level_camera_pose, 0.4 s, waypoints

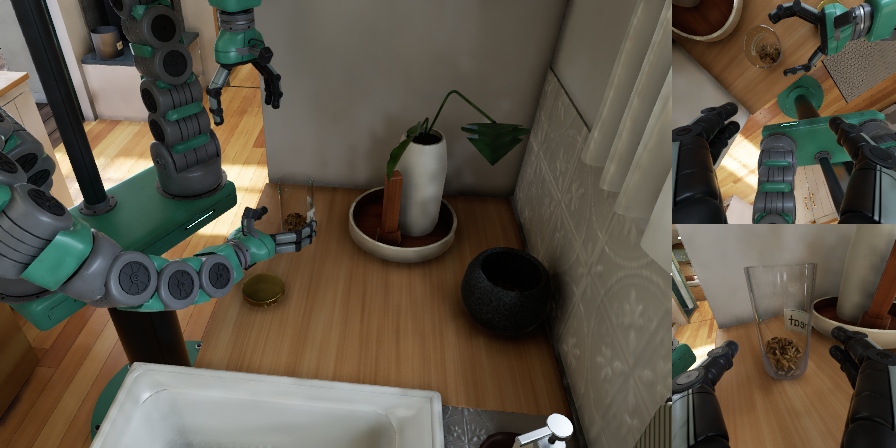R -97 624 804, 50 16 85, 86 0 -51, 103, tips 0 -60 146, 12 59 147, -12 60 147. L -164 408 869, 0 100 0, -74 0 -67, 100, tips 0 59 145, 12 -58 147, -12 -58 147. Camera 1600, 0 62 79, 100 -1 0
R476656451550516585586500449103t500500500i500500500m500500500 L459602467500600500426500433100t500500500i500500500m500500500

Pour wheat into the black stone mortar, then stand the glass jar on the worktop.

R468645437550516585586500450104t500499500i500501500m500501500 L459602467500600500426500433101
